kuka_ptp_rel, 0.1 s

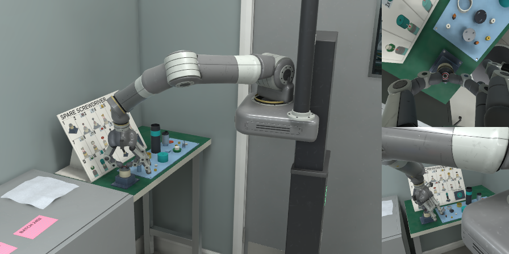R joints -56 79 -60 98 58 62 109, 613 89 67, 5 -15 -99, -93 -38 1, 11, tips 0 -18 157, 30 94 176, 0 16 159, -30 94 176. Torso joints 853. Base. Camera -199 1776 899, 29 -90 -34, -95 -30 0

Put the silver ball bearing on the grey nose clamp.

PTP_REL {A1 -0.14, A2 -0.27, A3 -0.14, A4 0.19, A5 -0.23, A6 0.11, A7 0.00}
GRIP(0.0)
